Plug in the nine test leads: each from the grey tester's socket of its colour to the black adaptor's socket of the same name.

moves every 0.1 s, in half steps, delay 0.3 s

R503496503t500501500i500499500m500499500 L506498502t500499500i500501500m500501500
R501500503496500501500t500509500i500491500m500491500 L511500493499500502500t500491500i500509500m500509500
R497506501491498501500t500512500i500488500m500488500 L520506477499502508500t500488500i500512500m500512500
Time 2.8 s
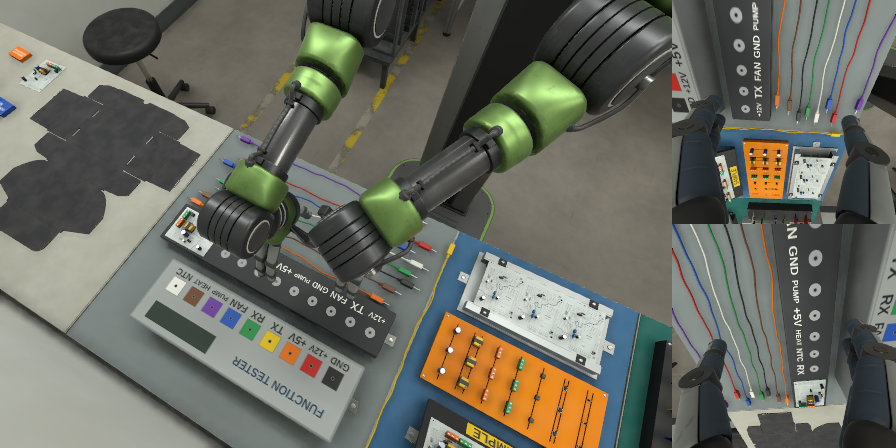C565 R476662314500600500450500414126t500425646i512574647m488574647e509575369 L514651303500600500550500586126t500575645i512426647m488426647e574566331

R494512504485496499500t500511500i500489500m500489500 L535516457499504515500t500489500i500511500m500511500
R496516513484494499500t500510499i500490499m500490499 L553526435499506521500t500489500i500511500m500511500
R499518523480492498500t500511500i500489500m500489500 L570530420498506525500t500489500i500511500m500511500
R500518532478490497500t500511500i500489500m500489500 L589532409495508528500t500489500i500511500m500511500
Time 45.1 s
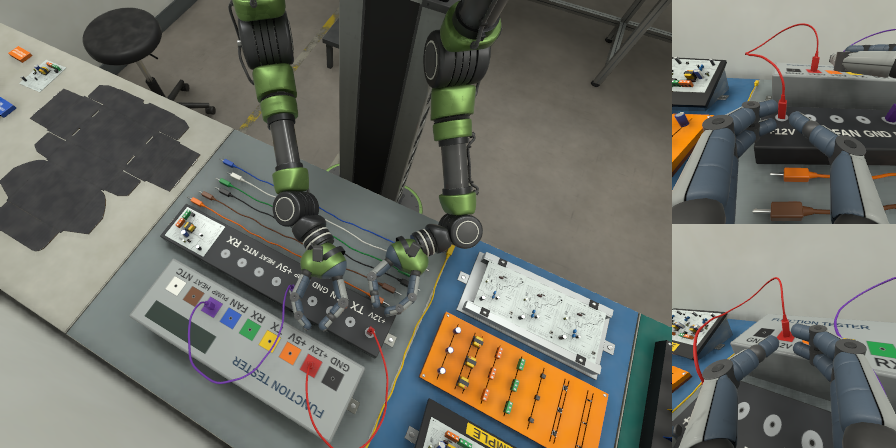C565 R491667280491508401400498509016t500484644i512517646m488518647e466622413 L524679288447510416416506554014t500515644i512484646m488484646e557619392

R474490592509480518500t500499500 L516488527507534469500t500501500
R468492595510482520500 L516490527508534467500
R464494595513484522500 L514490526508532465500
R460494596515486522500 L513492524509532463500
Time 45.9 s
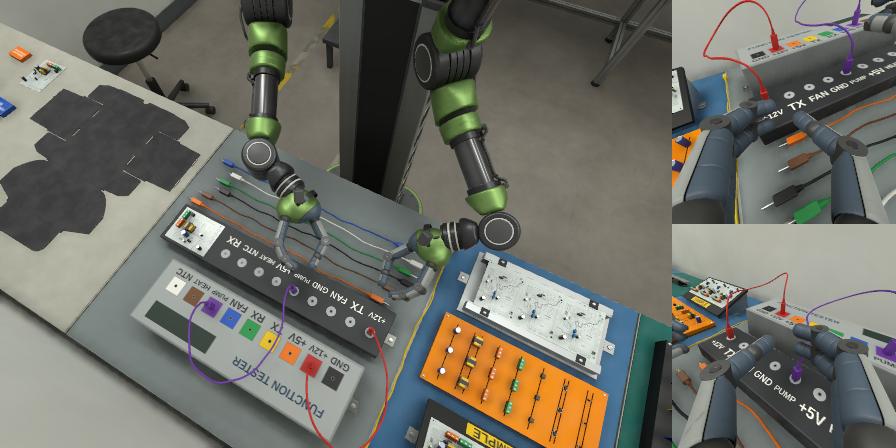C565 R482663308510518402403479487020t500481645i512518646m488518647e467619443 L528676296428538442448525581019t500519645i512483646m488482646e554619391

R445504601530496530500 L505500521506526460500
R443506601532496530500 L504502518505524457500
R441510600534498531500 L502504518505524457500
R440510597535498532500 L502508518502522458500
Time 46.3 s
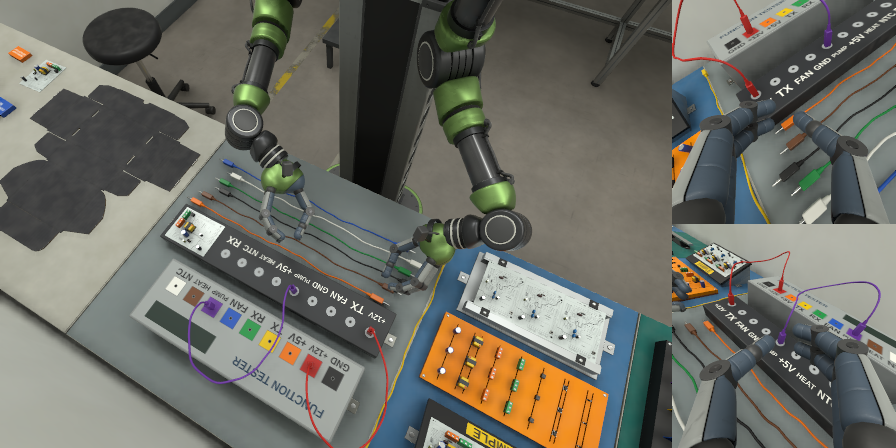C565 R474664325511533406408467478020t500481645i512518646m488518647e475615454 L530676300431556455468532589019t500519645i512483646m488482646e557619392

R439512595537498532500 L502508518501522460500
R439512593538498530500 L500510517500520460500
R440516591540498531500 L500510519499520461500
R441518589541498529500 L500510519497520461500
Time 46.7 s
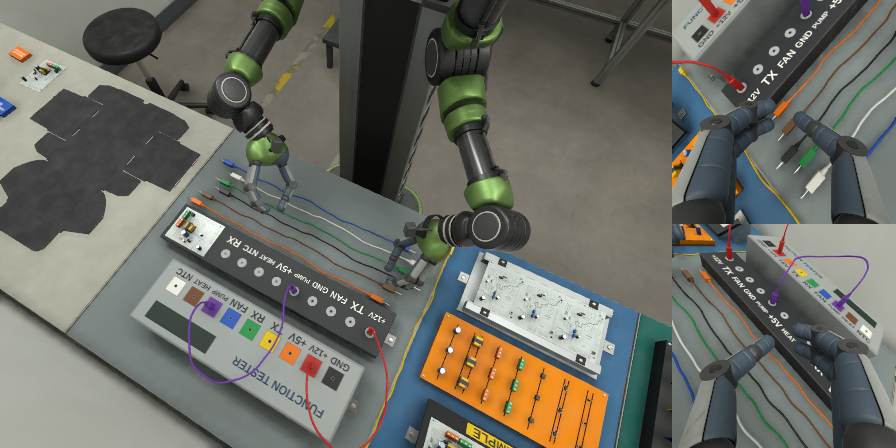C565 R464666341505552415416456469020t500481645i512518646m488518647e485611460 L530678303441573465488535593019t500519645i512483646m488482646e560619392

R440520585541498529500 L503510522496518463500
R439522582541496527500 L504510525496518464500
R440524579542494525500 L508510531496516469500
R441526577543494524500 L511510536496516471500
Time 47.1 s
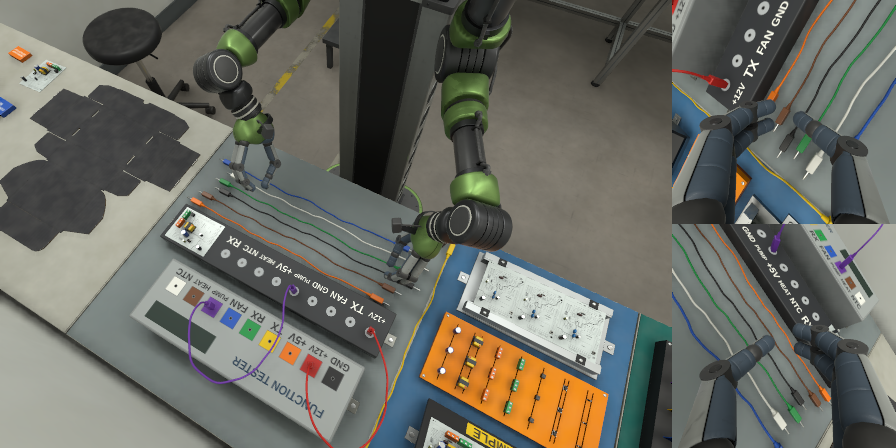C565 R454669357495569428424450457020t500481645i512518646m488518647e492609459 L531680307455584470507537593019t500519645i512483646m488482646e565618392

R442528573543492524500 L514508539495514473500
R445532570543492522500 L515508541494514475500
R447538566544488520500 L520510545496516475500
R449542560545486518500 L522512546498516476500
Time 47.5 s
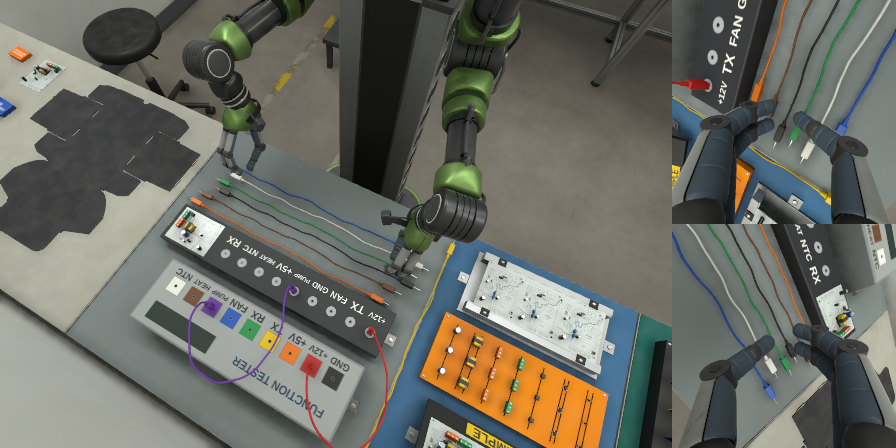C565 R444673371486583446433452443020t500481645i512518646m488518647e495610456 L532682312469591471522536590019t500519645i512483646m488482646e570617395

R455544550542484513500 L524514547500516477500
R463544540537484509500 L523514542501516479500
R474538527530486504500 L520514535504514482500
R482530515523488502500 L516512527505510487500
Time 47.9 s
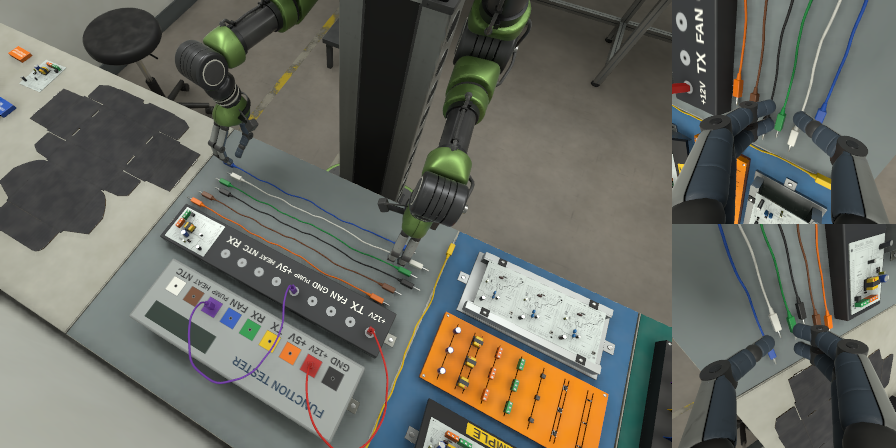C565 R435679382479592466442461429020t500481645i512518646m488518647e492612452 L536683319479594472535534587019t500519645i512483646m488482646e575616399

R491518507 L509508516503506491500
R495510502
R499504502
hold
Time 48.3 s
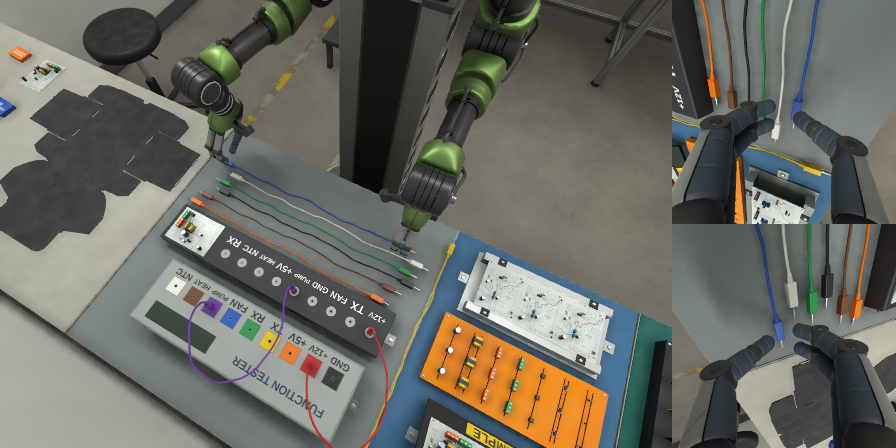C565 R431685387479596480449472419020t500481645i512518646m488518647e488615448 L539686325486596474545529585019t500519645i512483646m488482646e578615399

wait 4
R501502498
hold
hold
hold
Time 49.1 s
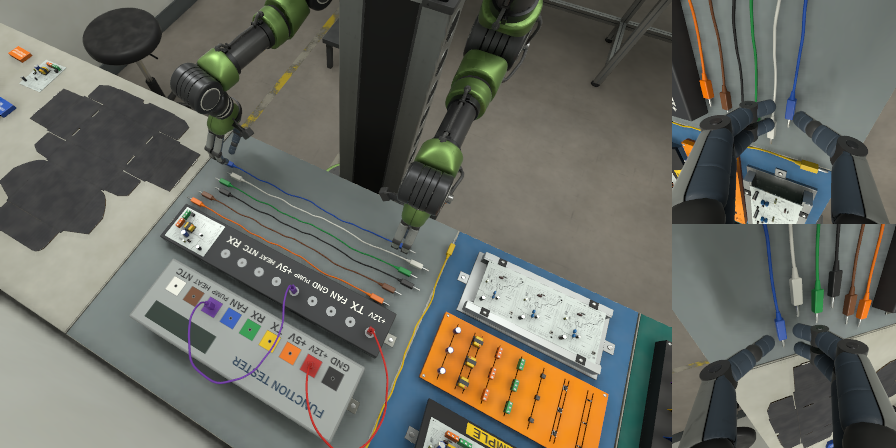C565 R430686387479596481450473418020t500481645i512518646m488518647e488615448 L539686325488596475546528584019t500519645i512483646m488482646e579615399

hold
R500502500 L501502503
Re498486499 Le499486497
Re497474497 Le499474496
Re495464496 L500500500e496464492
Re494462494 Le496462492
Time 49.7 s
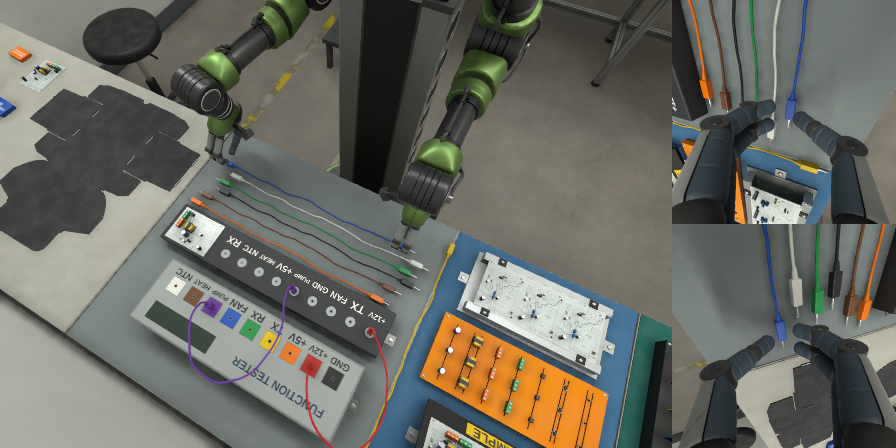C565 R430687387479596481450473418020t500481645i512518646m488518647e487615448 L539686325488596475546528584019t500519645i512483646m488482646e579614399

Re494462494 Le496464492
R502498501e495468496 L500498500e496468492
Re497476497 Le498478495
hold
